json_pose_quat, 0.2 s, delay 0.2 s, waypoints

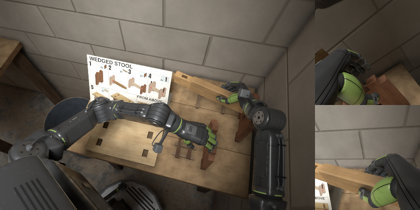R 635 -63 360, -17 64 -75, 97 26 0, 21, tips 18 35 123, 23 70 125, 4 70 124, -12 82 122, -28 84 109. L 456 -122 275, 12 -33 -94, -42 84 -35, 52, tips 15 -14 124, 21 -80 125, 4 -80 125, -12 -81 122, -27 -82 109. Base. Camera 203 -159 1036, 33 32 -89, 67 -74 -2
{"right": {"position": [0.635, -0.063, 0.360], "rotation": [0.282, -0.568, -0.742, -0.215], "gripper": 0.021, "thumb": [0.018, 0.035, 0.123], "index": [0.023, 0.070, 0.125], "middle": [0.004, 0.070, 0.124], "ring": [-0.012, 0.082, 0.122], "little": [-0.028, 0.084, 0.109]}, "left": {"position": [0.456, -0.122, 0.275], "rotation": [0.019, -0.222, 0.958, -0.179], "gripper": 0.052, "thumb": [0.015, -0.014, 0.124], "index": [0.021, -0.080, 0.125], "middle": [0.004, -0.080, 0.125], "ring": [-0.012, -0.081, 0.122], "little": [-0.027, -0.082, 0.109]}, "base": [0.000, 0.000, 0.000]}

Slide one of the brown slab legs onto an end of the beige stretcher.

{"right": {"position": [0.683, -0.052, 0.345], "rotation": [0.274, -0.588, -0.727, -0.224], "gripper": 0.006, "thumb": [0.019, 0.056, 0.114], "index": [0.023, 0.060, 0.122], "middle": [0.004, 0.061, 0.120], "ring": [-0.012, 0.081, 0.122]}, "left": {"position": [0.518, -0.125, 0.260], "rotation": [-0.014, -0.250, 0.966, -0.063], "thumb": [0.015, -0.013, 0.124], "ring": [-0.013, -0.081, 0.122]}}
